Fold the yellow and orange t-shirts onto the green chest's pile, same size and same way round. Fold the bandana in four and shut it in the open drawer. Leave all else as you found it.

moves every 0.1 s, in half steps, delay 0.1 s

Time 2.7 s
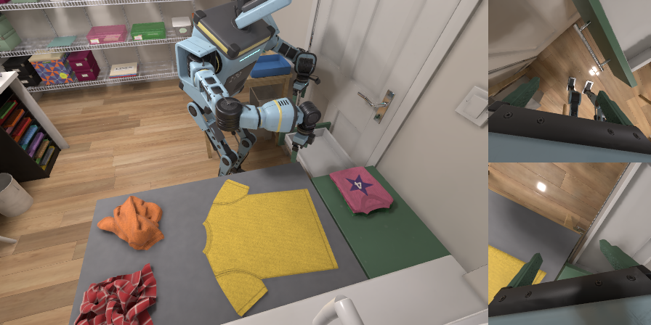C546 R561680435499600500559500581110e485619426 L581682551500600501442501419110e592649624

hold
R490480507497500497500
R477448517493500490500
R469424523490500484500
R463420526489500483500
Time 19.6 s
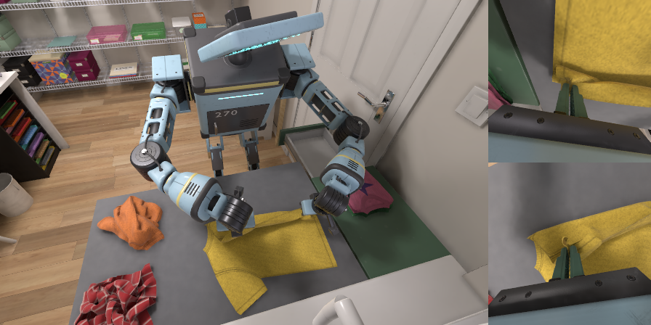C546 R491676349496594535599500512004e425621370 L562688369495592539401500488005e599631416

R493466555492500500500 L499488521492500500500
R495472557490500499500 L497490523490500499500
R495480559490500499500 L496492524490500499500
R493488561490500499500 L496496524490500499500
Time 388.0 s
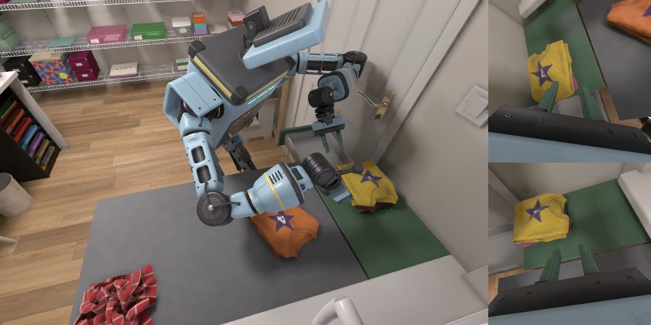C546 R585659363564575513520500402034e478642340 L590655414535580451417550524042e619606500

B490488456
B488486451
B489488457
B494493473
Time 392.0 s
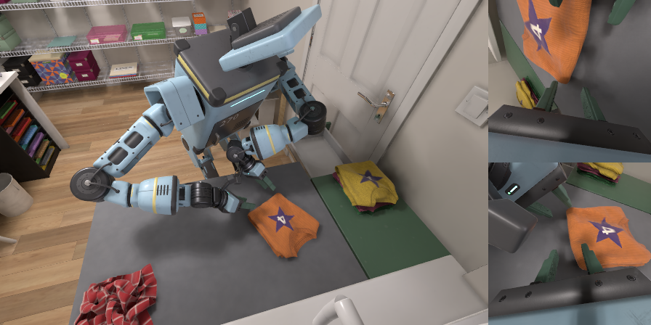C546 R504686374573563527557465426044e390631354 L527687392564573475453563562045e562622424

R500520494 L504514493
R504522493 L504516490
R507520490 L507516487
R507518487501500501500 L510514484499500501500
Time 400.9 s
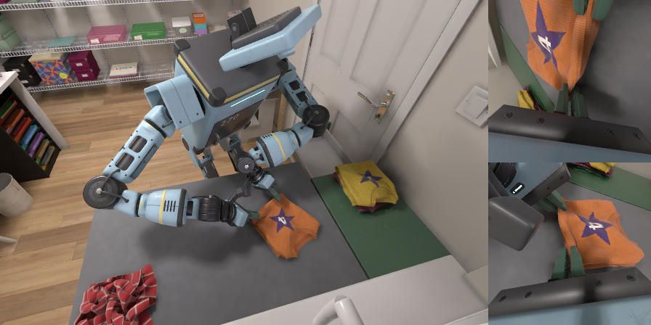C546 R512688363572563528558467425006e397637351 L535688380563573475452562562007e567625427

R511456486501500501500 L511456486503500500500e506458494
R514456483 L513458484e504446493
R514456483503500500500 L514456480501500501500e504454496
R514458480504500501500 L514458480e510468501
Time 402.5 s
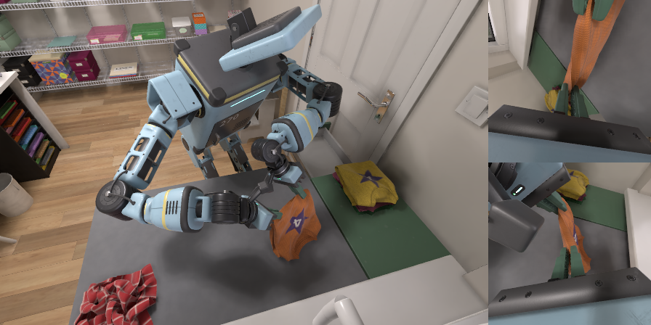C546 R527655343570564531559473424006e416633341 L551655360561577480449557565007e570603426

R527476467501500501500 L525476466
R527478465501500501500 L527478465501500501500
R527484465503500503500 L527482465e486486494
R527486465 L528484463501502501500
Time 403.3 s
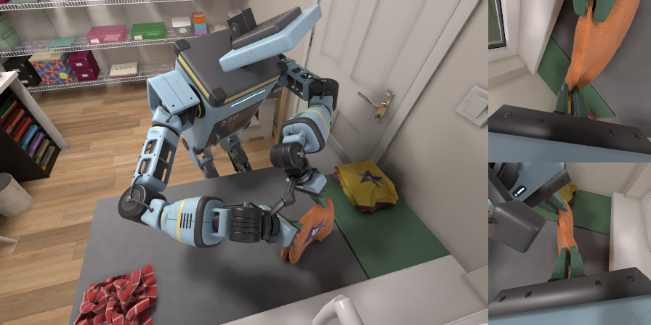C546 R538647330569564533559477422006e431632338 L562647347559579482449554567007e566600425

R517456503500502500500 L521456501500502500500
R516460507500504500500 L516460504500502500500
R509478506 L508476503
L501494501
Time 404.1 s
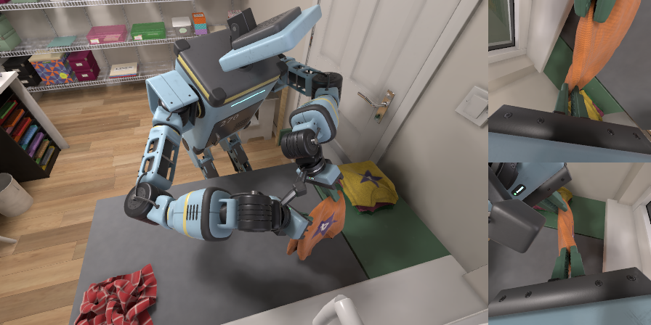C546 R543638330569565532557477421006e436628336 L566637346558579481450553568007e568595426

hold
hold
hold
hold
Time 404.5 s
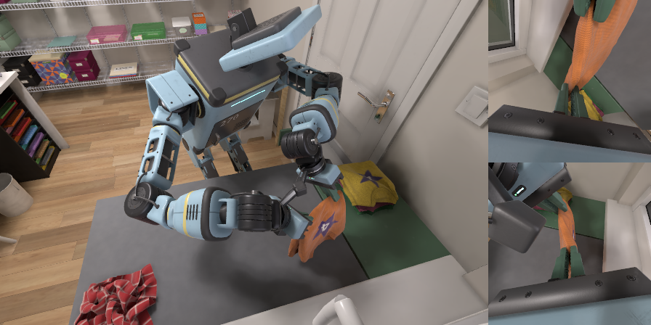C546 R543637330569565532557477421006e436628336 L566637347558579481450553568007e568595426

hold
R500500500501500501500
hold
hold
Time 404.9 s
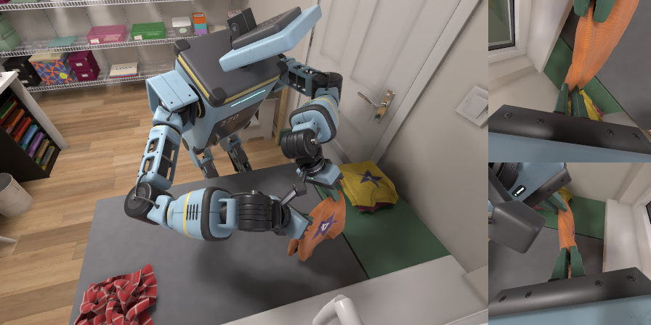C546 R543637330569565532557478421006e436628336 L566637347558579481450553568007e568595426

hold
hold
hold
hold
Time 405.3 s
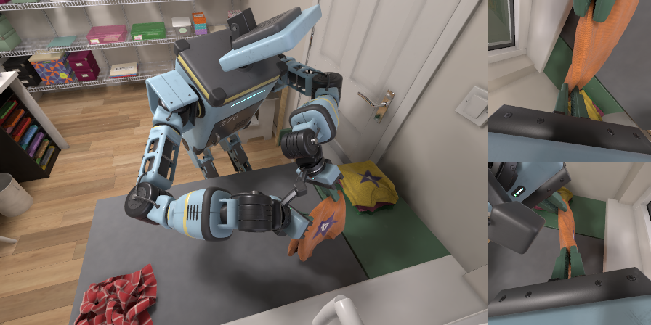C546 R543637330569565532557478421006e436628336 L566637347558579481450553568007e568595426

R501498501 L504498501
R517488506500502500500 L520488503500504500500
R535478510500506500500 L538476507500506500500
R545472514500508500500 L548472508500508500500
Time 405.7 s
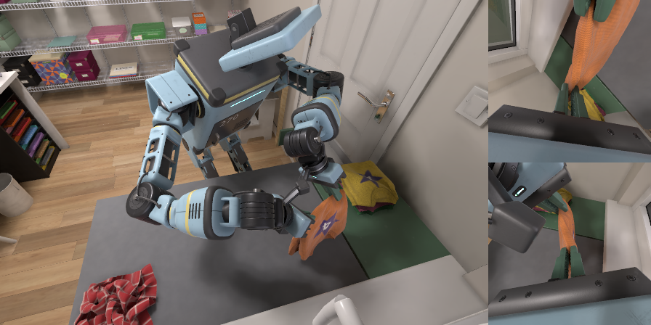C546 R545636330569565531556478420006e438628336 L569636347558579480451553569007e569595427

R547472515499506499500 L550472507500508500500
R545474514499506499500 L550474507500508500500e533480524
R545476514500508500500 L548476508500506500500
R547476515500508500500 L550478510500506500500
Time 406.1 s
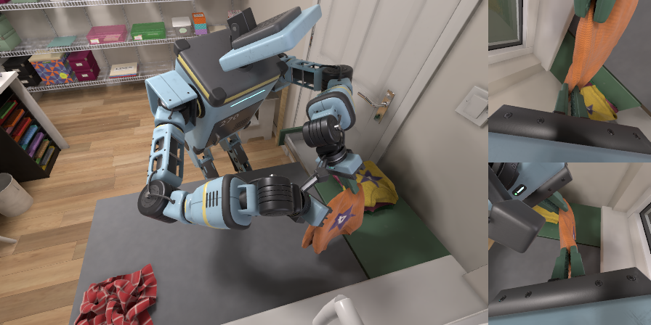C546 R555630333571565527552478418006e446625336 L580630349556579476455553572007e577591432

R548480517500508500500 L550480510500508500500
R548482517501508499500 L552482510499508499500
R547484518501508499500 L552484510499508499500
R548486517499508499500 L554488508500508500500
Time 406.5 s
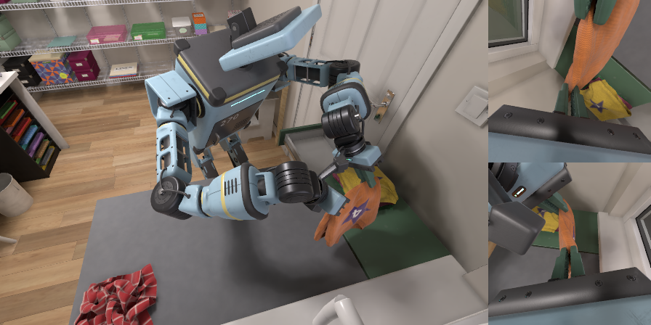C546 R565626337572565524547478415006e455622336 L591626351555579473459554574007e584589437

R550490518499508499500 L552490510500510500500
R550492521500510500500 L554492511500510500500
R548490520500510500500 L554492511500510500500
R550490521499510499500 L554492511499510499500
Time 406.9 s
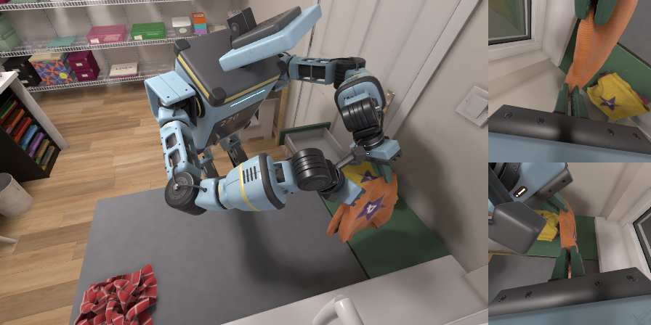C546 R576624341574565518542478412006e464620338 L602624353553579469465554577007e591589443

R551492520499510499500 L552492510499510499500e526496531
R550494521500510500500 L552492510500510500500
R550496521500510500500 L554494511500508500500
R550496521500510500500 L555496512499508499500
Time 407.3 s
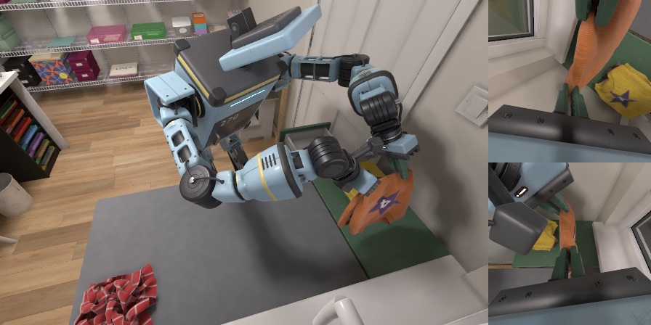C546 R588622346575565512534477409006e476616342 L615622356551579465471554579007e597589451

R550498521500510500500 L555498512499510499500
R551498522499508499500 L554498514500510500500
R551498522499508499500 L552500512500508500500
R551500522500508500500 L552498512497506500500
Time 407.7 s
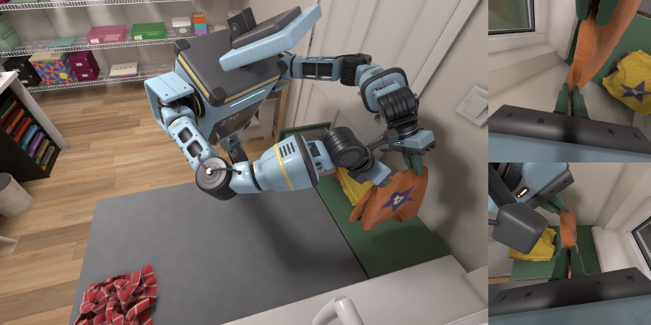C546 R598622350576565507529476407006e483614346 L626622358549579462476554580007e601591455

R551502522500508500500 L552500515497506500500
R551502522499506499500 L552502515500508500500
R551502522499506499500 L552504515500508500500
R550504521500508500500 L552504515499506499500e513502518
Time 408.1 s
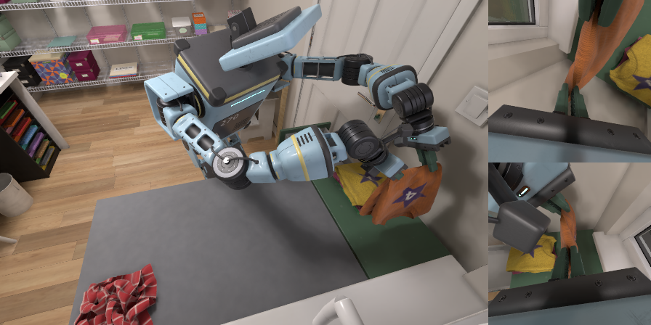C546 R609622355576564503524476406006e492612353 L637622362546578459480555581007e604593459

R547504521500508500500 L550502515499506499500
R528502514 L530500510
hold
hold
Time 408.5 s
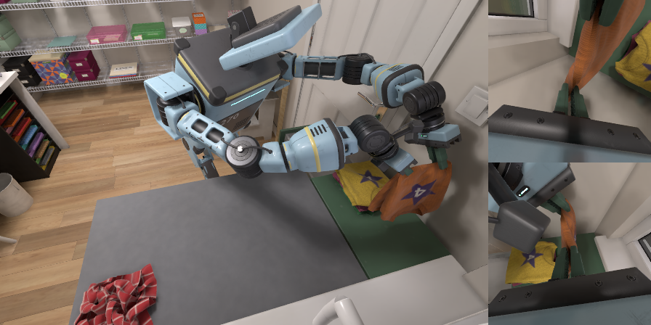C546 R617623359576565500521476405006e500609360 L645623365545578457483555582007e606593462

hold
R501500501
hold
hold
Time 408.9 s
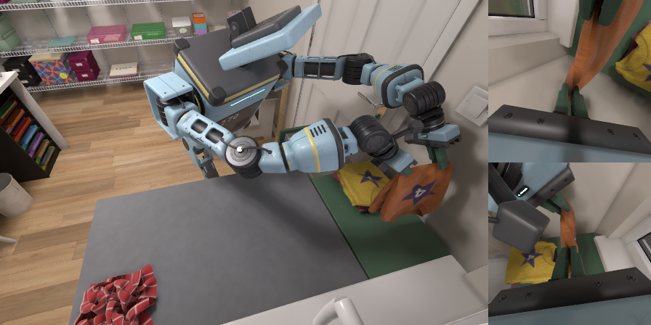C546 R617623359576565500521476405006e500609360 L645623364545578457483555581007e606593462

hold
hold
hold
hold
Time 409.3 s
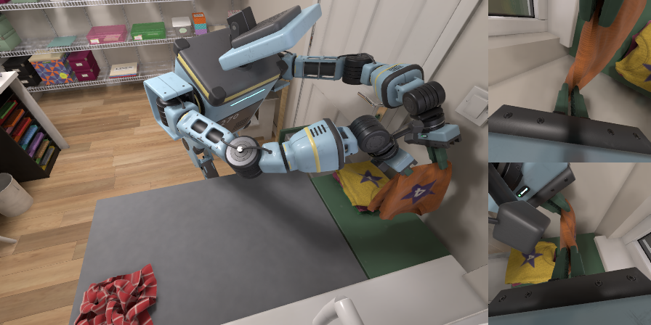C546 R617623359576564500521476405006e500609360 L645623364545578457483555581007e606593462

hold
hold
hold
hold
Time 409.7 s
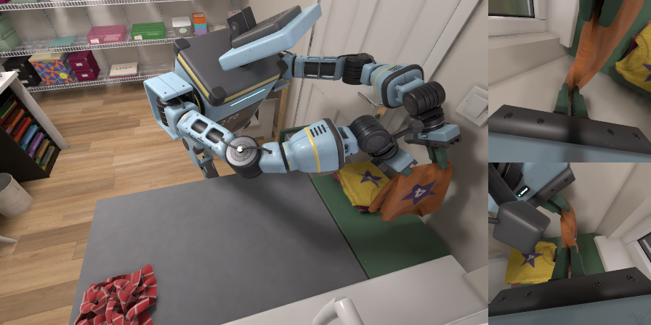C546 R617623359576564500521476405006e500609360 L645623364545578457483555581007e606593462

hold
hold
hold
hold
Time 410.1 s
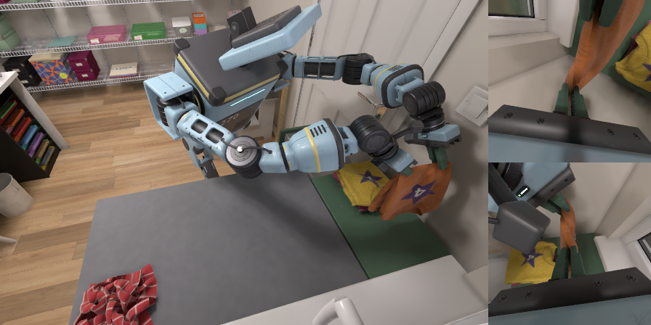C546 R617623359576564500521476405006e500609360 L645623364545578457483555581007e606593462

hold
hold
R501514504 L501516504
R504530510 L503530508
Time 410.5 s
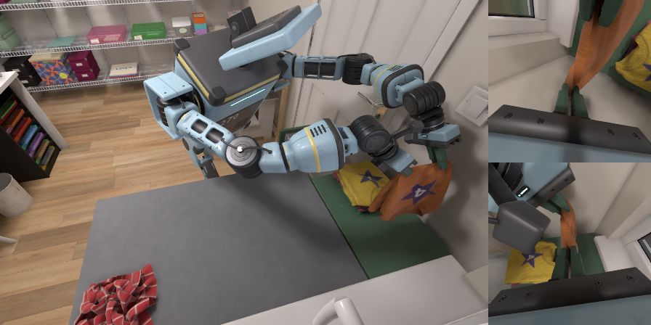C546 R617624359576564500521476405006e500609360 L645624365545578457483555581007e606594463

R507538513497500500500 L504538513
R506534517 L503534514
R500532520 L502532521
R497528523 L499530524
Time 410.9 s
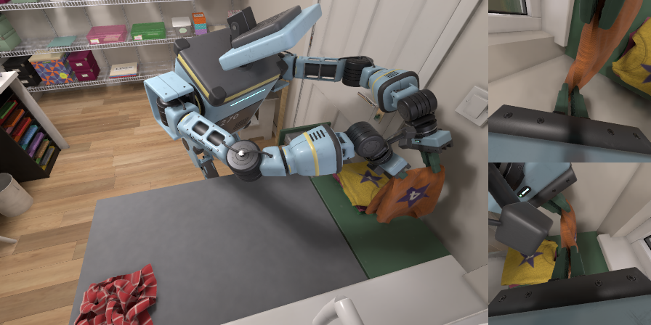C546 R618631363576564499521475406006e500614360 L646631368546578457483555581007e609598467

R497520528 L496522530
R495512534 L492512534499500501500
R492508537497500500500 L492506537497500500500
R492508537 L493508538e514496545
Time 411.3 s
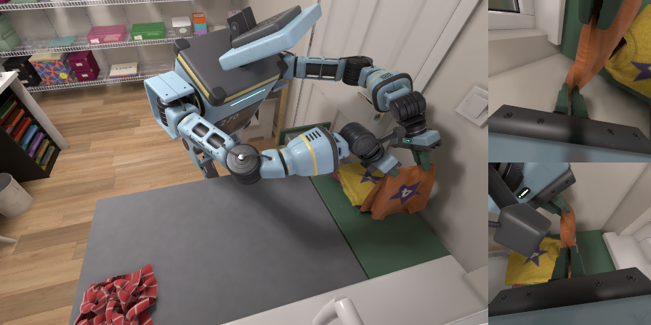C546 R617635368576564499521474406006e500616360 L645635374545578456482556581007e611600473

R492510537 L492510537e512496540
R493512535499500499500 L493512535499500501500
R493512535 L493512535
R492518534499500501500 L493516535497500500500
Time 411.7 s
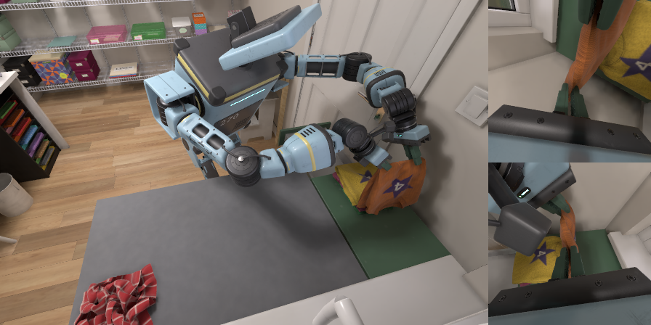C546 R615637377577564498521472406006e499618360 L643637383546577455482557580007e615600484

R492514534497500500500 L493514535
R493514535 L493516535
R493516535 L492518534
R495518534 L493518533
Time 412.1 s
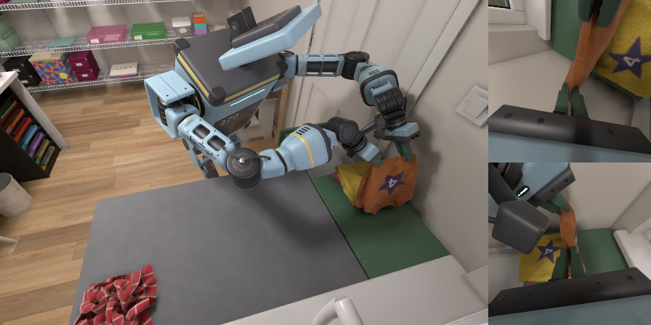C546 R613640384577564497521471407006e499620360 L641640389546576454483558579007e616602490

R493520533499500499500 L493518533499502499500
R493518533 L493520533
R493520533 L493522533499500501500
R493522533499500501500 L493520533
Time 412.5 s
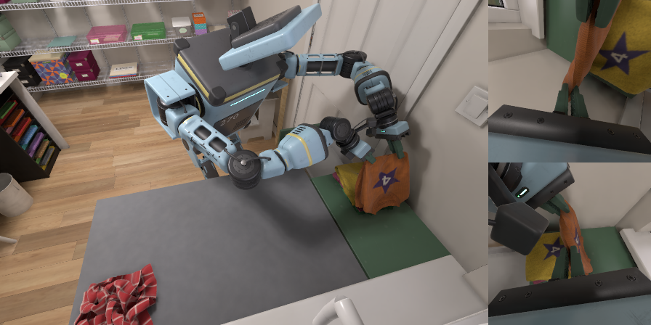C546 R612644391577563497521470407006e500623361 L640644396546576453484559579007e617604498

R495522531497500500500 L495520531497500500500
R495520531 L493522530
R493524530e506508506 L493524530
R493522527 L494522528e499504530
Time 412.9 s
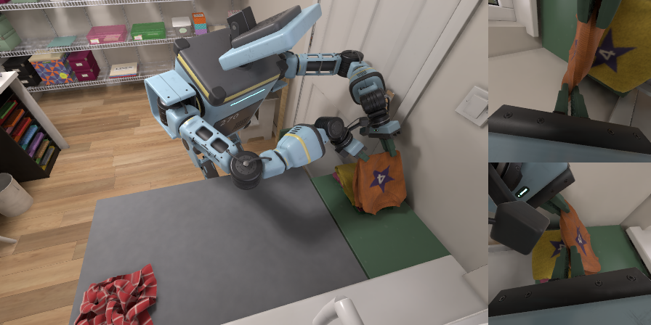C546 R610650398577563496521469407006e501626363 L638649404546575452483560578007e617607507

R497512517 L496514518
R499504507
R500502500499502501500 L500500500
hold
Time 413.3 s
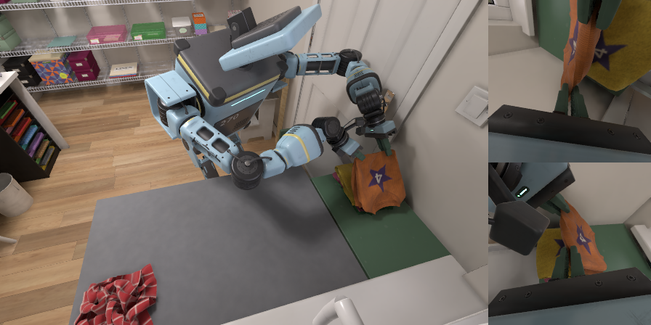C546 R610652400577564496520469407006e501627364 L638651406546575452483560578007e617607509

R500498500499500499500
L500500500499500499500
L500500500
hold
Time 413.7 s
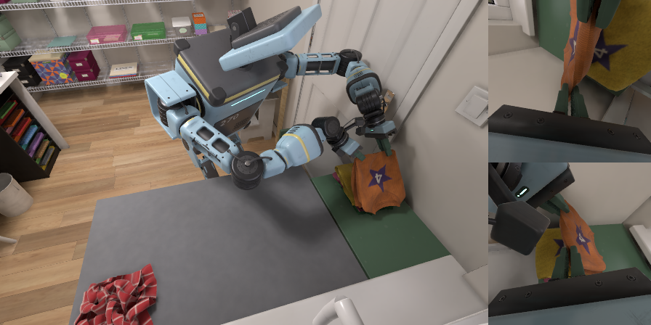C546 R610651400577563495520468407006e501627364 L638651406546574452484561578007e617607509

hold
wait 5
R496510513 L497512511
R494522525 L496522524499500501500
R495528531 L495528531
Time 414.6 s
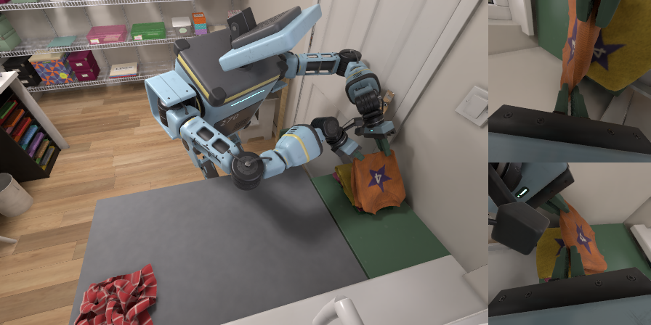C546 R609654403577563495520468407006e501629365 L637653409546574452483561578007e616608512

R494526528 L494526528
R493526527 L493528527499502499500
R494526525497500500500 L494528525
R494528525 L494530525497500500500
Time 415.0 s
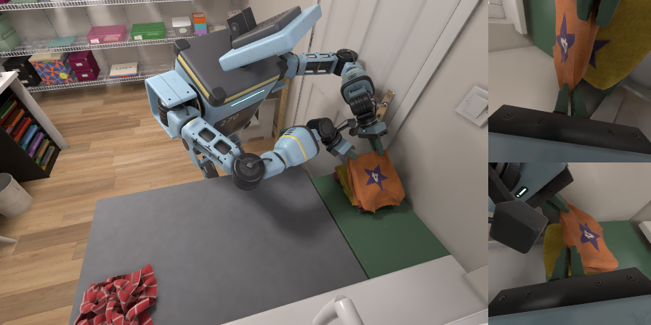C546 R608659409577563495520467408006e502632367 L636659415546574451484562577007e615611518

R494530525 L494530523
R494532523 L494530523
R496532521497500500500 L496530521497500500500
R497532520 L496534521
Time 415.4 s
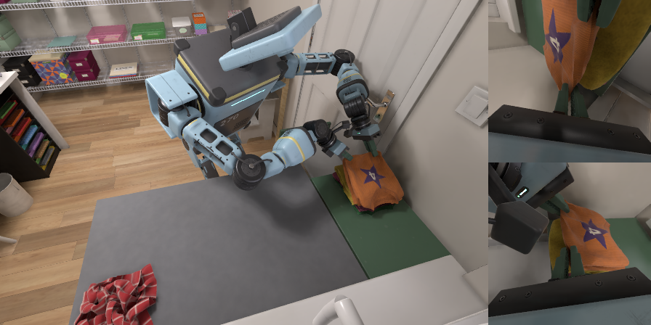C546 R606666414577563494520466408006e503636370 L635666419546573450484563576007e614613523

R497532517497500500500 L496534518497500500500
R497536514 L497534514
R497534511497500497500 L497534511497500497500
R499520507 L499522507
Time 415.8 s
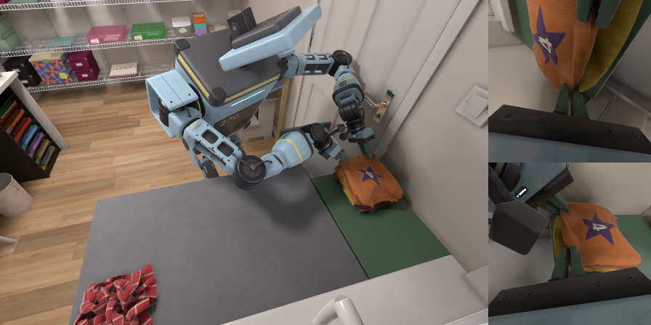C546 R606672417578563493520465409006e503639372 L634672423547572449484564575007e613615525

R499508504
hold
hold
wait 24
R499500499500500500514 L500498500499500501513
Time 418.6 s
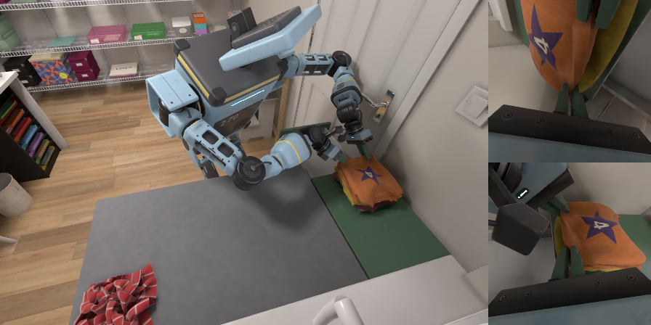C546 R606674418578562493520464409006e503641373 L634674423547571448484565575007e613616526

R497496494 L499494499
R496490490500500500511 L497486497500500500505
R494486492 L496484499
R490486496 L494484503
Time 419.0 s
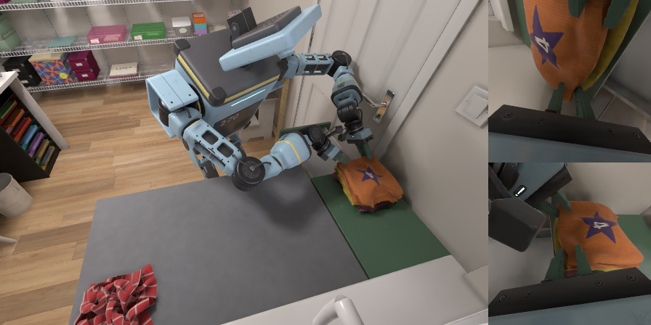C546 R605673417578562493520464409021e502641372 L634673423547571448484565574022e613616526

R489488500 L494484509
R489490503 L493486510
R487490504 L492488511
R487490507 L492490511
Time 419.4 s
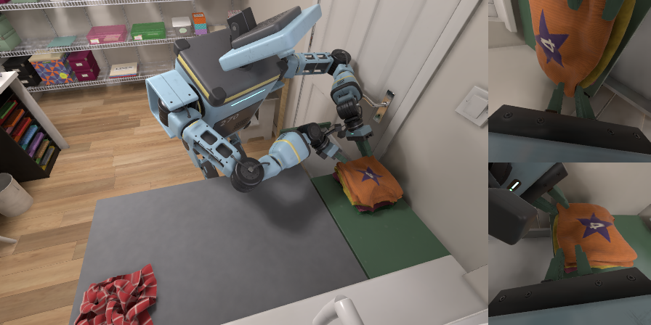C546 R603670416578562493520464409021e501640370 L632669424547571448484565574022e612615528

R487492507 L492490514
R484492507500500500503 L492490514500500500503
R473484504e494490486 L479482510
R460476500 L465472502
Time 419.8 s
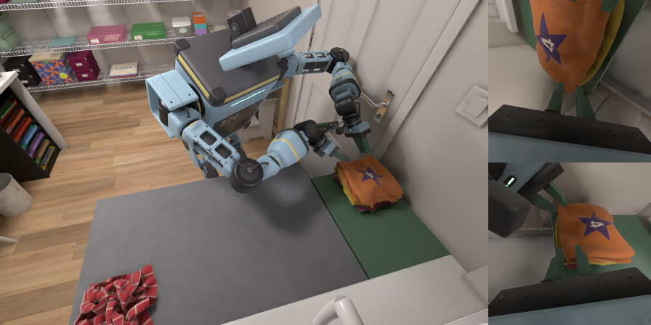C546 R599668418578562493520464409024e500639368 L630667427547571448484565574025e611614531

R453470496 L459466496e504484493
R455472495 L462468496e504486490
R473484499 L476480499
R492494500
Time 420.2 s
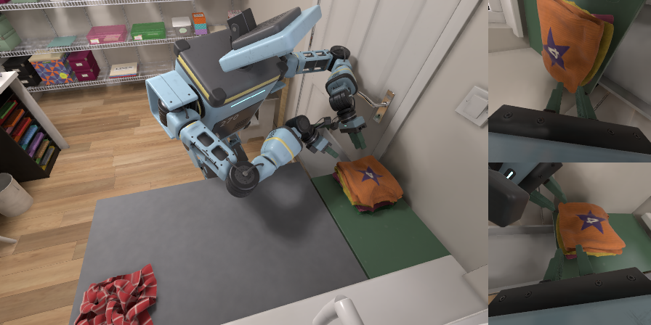C546 R591663417578562493520464409024e497638364 L623661427547571448484565574025e612612530

hold
hold
hold
B499498498
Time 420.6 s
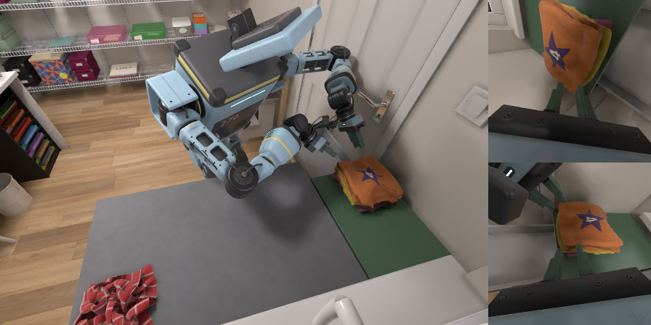C546 R590662417578562493520464409024e497638363 L622660427547571448484565574025e612611530

B498494494
B496490490
B494486486
L499498499 B492481482
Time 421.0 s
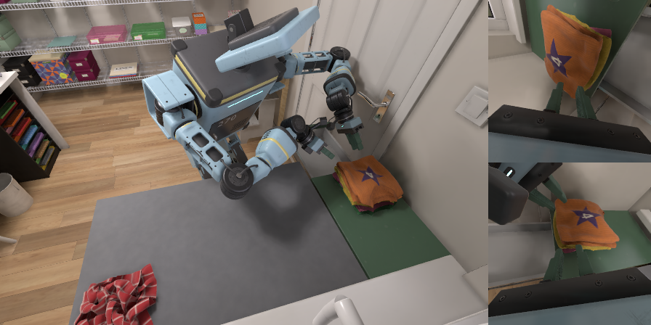C546 R586662414578562491518464408024e493638362 L618660423546571447486565575025e610611527

B491478478
B489475474
B488472471
B487469469
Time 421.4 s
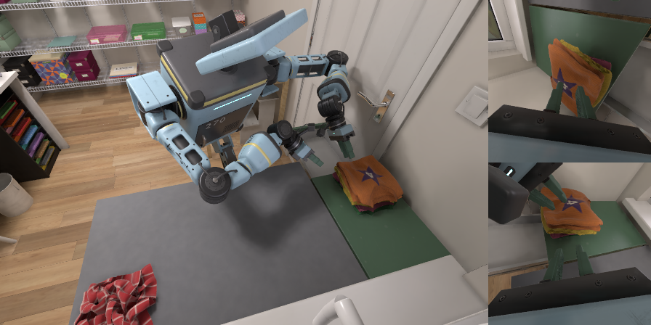C546 R569662401577562485511464407024e470638357 L602660407541571443492565575025e602611511

B486467467
B485465465
B484464463
B483463462
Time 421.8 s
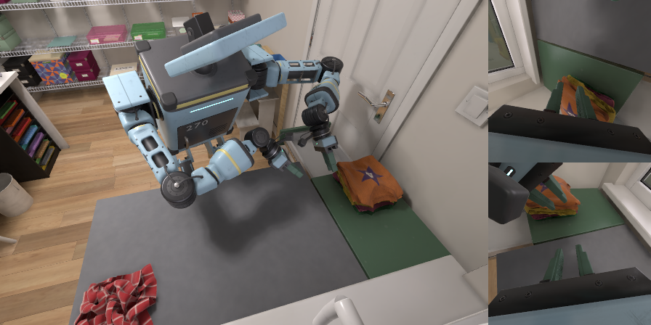C546 R549662389575562478502464407024e450638354 L582660392536571440499565576025e593611498

B483462462
B483462462
B484462462
B484464463
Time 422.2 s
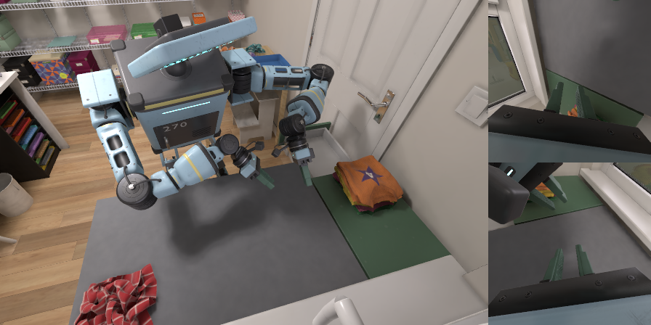C546 R521662376572562469491464407024e420638353 L555660375529571436507565576025e578611479

B485465465
B486467467
B487469469
B487471471
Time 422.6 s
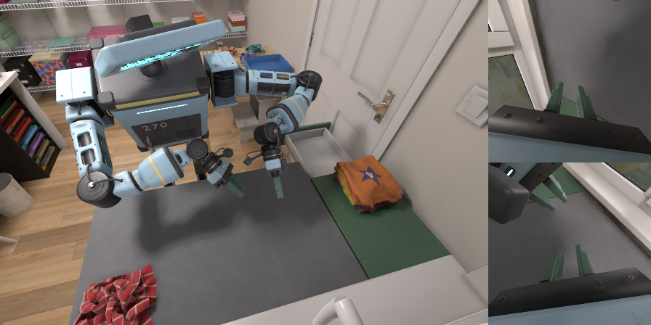C546 R493662366568562461481464409024e386638355 L526660361521571433516565574025e559611460

B489474474
B491478478
B492482481
B494486485
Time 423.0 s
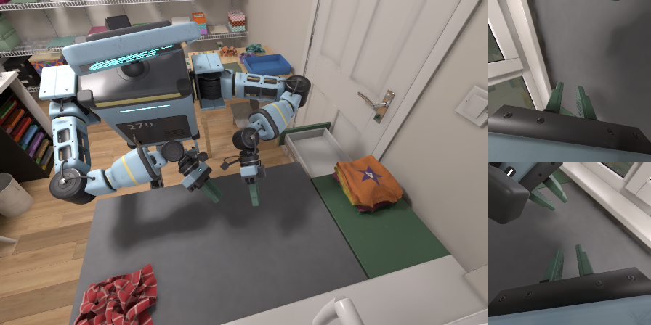C546 R476662362566562457475464410024e371638358 L509660355517571432521565573025e550611452

L501500501 B496489489
B497493494
hold
hold
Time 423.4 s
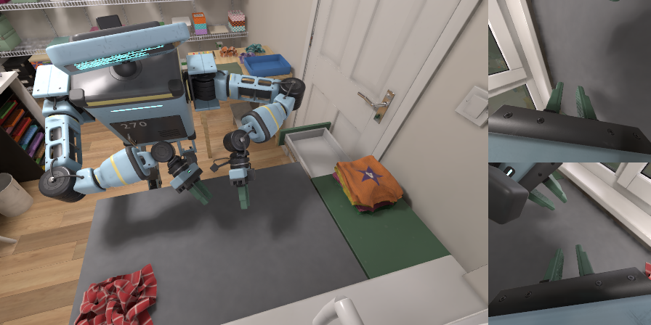C546 R469662361564562455472464411024e362638360 L502660353515571431523565572025e544611448

hold
hold
hold
hold
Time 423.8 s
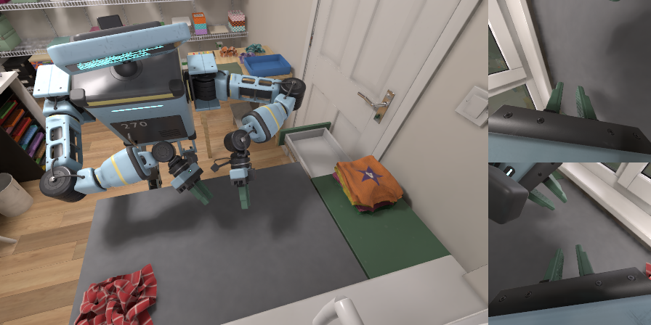C546 R470662361564562455473464411024e362638360 L502660353515571431523565572025e544611448

hold
R469490478503492508505 L479496485507492504504
R438482455506486517509 L456490471513486507509
R422478442506482520500 L440488464516484510500
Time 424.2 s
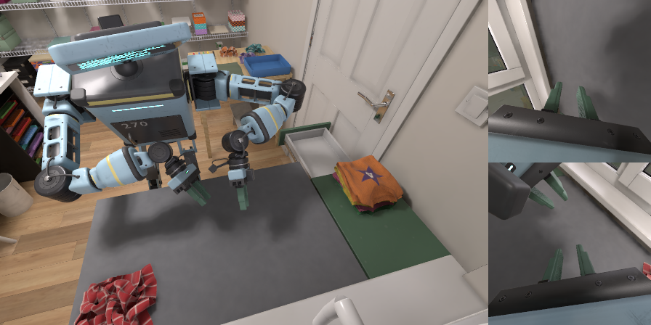C546 R465661358563565458477464410033e359636358 L499659351516573434519563575034e544611445

R422480445506482520505 L440490464516482510505
R425482451506482520500 L443490466516482510500
R423484449507482521504 L440490466516482510504
R421488447507482521500 L438494466517482508500e450486414
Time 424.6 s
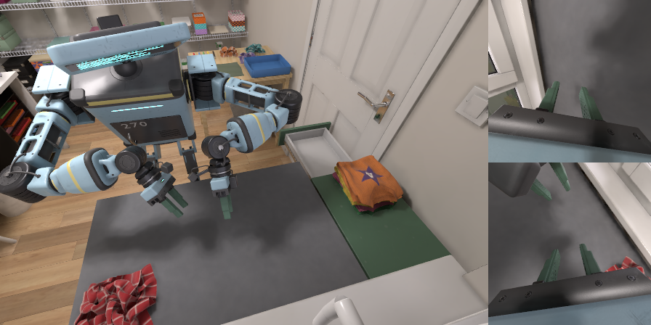C546 R449657346558576469495466406042e343627353 L487657343518582445504555583043e537610425

R421490447507482521505 L436496465517482508505e446486418
R419494448507482521500 L436496465516482510500e440490424
R418494450506484523505 L433496465516482510504
R418498450506488523500 L431500465516486510500
